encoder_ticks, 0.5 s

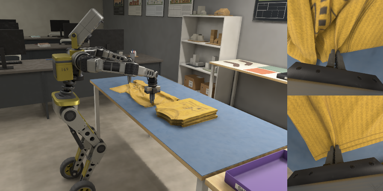R joints 89 47 -107 82 -88 72 -51, 506 -287 27, 1 0 -100, 100 -8 1, 4. L joints 87 32 -106 57 -83 73 -76, 576 262 27, 1 0 -100, -98 18 -1, 4. Torso joints 377. Base. Camera -357 -1731 646, 45 83 -32, 88 -47 3
3063,2582,830,2979,1041,2869,1471,4,3039,2408,843,2699,1109,2881,1188,4,377,0,0,2048

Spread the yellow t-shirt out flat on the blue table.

3120,2621,853,3028,1048,2918,1463,1,3111,2481,842,2811,1105,2915,1255,2,378,0,0,2048
